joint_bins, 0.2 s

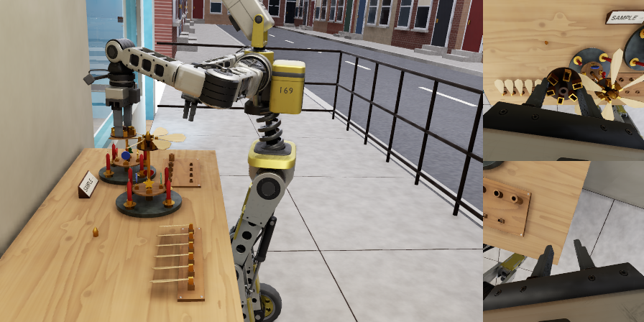R joints 83 80 -96 126 -100 69 4, 359 -289 151, 15 14 -98, 69 -73 0, 40. L joints 108 86 -94 105 -85 103 19, 361 445 286, 0 0 -100, 0 -100 0, 54. Torso joints 464. Base. Camera -89 1555 610, 10 -94 -33, -99 -13 5

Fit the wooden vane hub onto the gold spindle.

128 128 128 128 128 128 128 93 123 108 133 143 135 123 156 114 128 128 128 128
